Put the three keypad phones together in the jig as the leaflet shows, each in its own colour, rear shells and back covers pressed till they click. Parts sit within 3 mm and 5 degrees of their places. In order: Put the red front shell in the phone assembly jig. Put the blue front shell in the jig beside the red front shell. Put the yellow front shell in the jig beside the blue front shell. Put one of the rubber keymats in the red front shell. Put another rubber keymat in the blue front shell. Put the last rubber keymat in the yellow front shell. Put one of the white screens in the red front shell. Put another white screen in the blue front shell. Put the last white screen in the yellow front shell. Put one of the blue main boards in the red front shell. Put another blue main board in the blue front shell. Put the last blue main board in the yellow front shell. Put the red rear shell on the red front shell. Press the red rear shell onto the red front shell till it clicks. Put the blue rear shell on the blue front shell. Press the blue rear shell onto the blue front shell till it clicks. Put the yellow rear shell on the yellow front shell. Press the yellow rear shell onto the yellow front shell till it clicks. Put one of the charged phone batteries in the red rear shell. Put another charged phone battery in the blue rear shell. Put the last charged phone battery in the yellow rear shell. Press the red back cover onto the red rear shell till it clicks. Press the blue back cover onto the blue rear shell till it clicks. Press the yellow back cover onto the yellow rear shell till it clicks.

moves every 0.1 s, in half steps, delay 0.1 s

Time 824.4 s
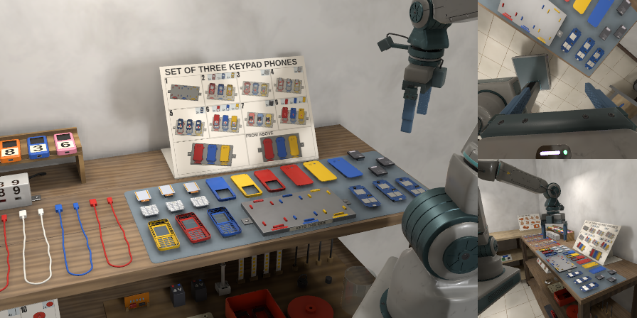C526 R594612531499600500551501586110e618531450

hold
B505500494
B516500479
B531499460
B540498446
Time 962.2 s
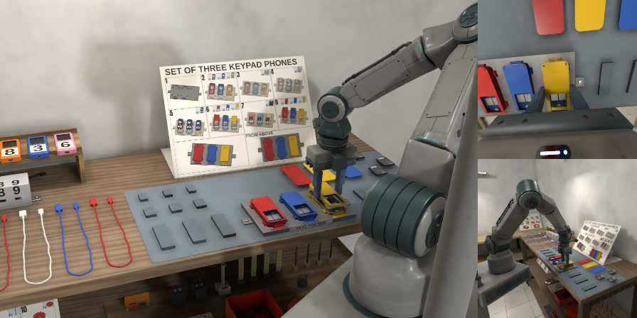C526 R555668549500600500593500537047e613557507

hold
hold
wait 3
R500506500
R500512500
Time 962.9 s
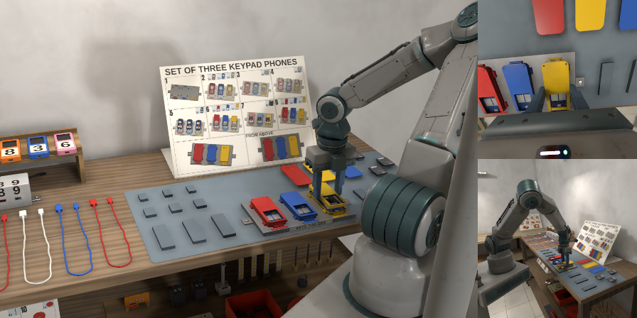C526 R555668549500600500593500537047e612556508

R500514500
R500512500
hold
R500502500500500500506
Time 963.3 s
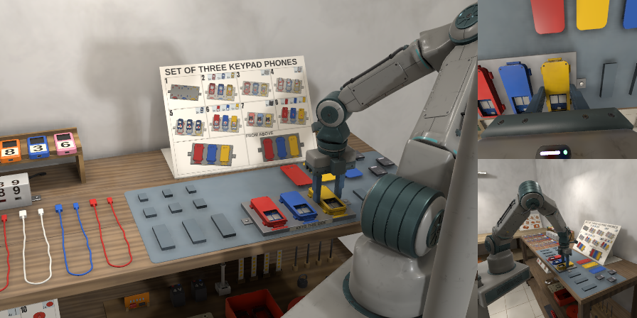C526 R555670549500600500593500537047e612558509

hold
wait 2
R500500500
R500504500
R500508500
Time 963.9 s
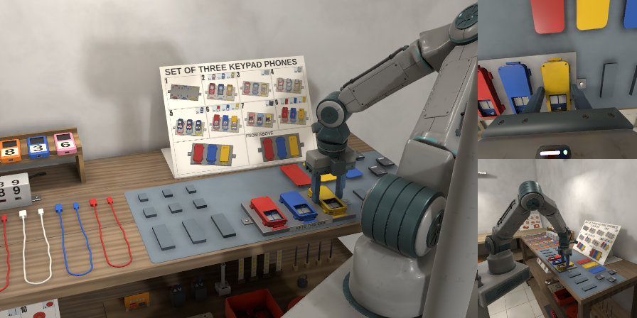C526 R555671549500600500593500537053e612558509

R500508500
hold
hold
R500500500500500500492
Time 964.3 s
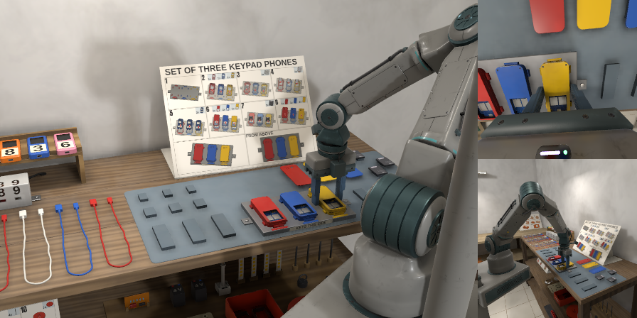C526 R555672549500600500593500537053e612558510

hold
hold
hold
R500500500500500500506
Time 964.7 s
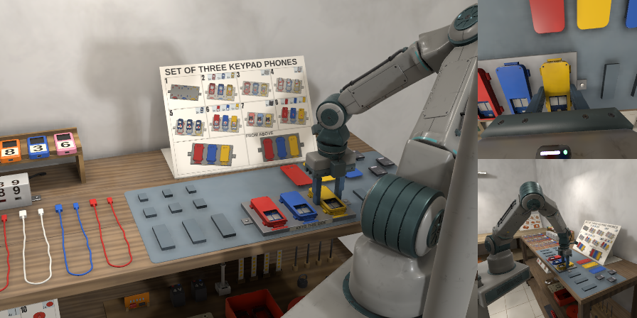C526 R555672549500600500593500537048e612558510

hold
R500496500
R500482500
R500468500
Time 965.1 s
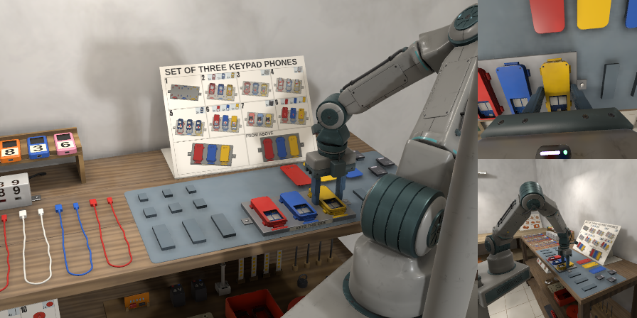C526 R555671549500600500593500537054e612558510

R498472500
R500488500500500500460
R500502502
R499504504
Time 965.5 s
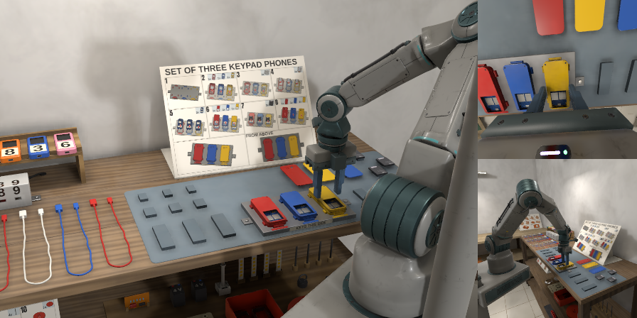C526 R555667549500600500593500537029e612556507

R497506504
R500508502
R500510500
R500510498
